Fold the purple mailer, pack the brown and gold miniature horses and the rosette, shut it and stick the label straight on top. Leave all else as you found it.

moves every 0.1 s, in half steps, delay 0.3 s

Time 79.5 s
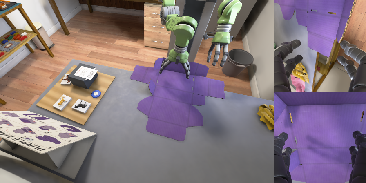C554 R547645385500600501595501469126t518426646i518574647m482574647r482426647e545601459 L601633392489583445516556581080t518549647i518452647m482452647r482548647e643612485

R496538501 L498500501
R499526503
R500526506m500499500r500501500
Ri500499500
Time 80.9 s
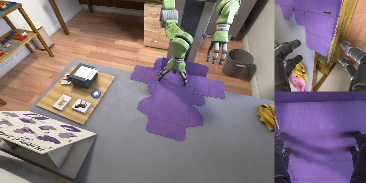C554 R547658384499600499595500469126t519425646i518575646m482575646r482425646e545607460 L601634395488581443517559579080t518549647i518452647m482452647r482548647e647612491

Rt500504501r500505501 L497502497
L492526482
Ri500497502 L487558464
Ri500496502r500504502 L484570455
Rm500497501 L484564455
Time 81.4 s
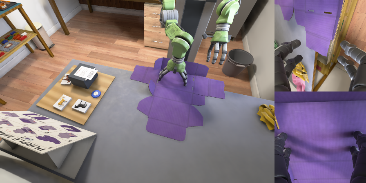C554 R547658384499600499595500469126t518425647i518575646m482575646r482426646e545607460 L601634394488581443517559579080t518549647i518452647m482452647r482548647e647612490

L481536452
Rt499505502 L476508449
Rm500497502 L467490449505500503500
Ri500495502r500503502 L462488451510500505500t500498500
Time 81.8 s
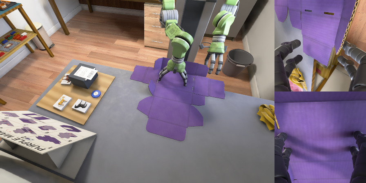C554 R547658384499600499595500469126t519425646i518575646m482575646r482426646e545607460 L598646386488581443516558579080t518549647i518452647m482452647r482548647e643615486

L454492462515500508500
L448496474516502512500t500497500
L446500490516502512500
Rt499506502 L456500499513500507500t500497499
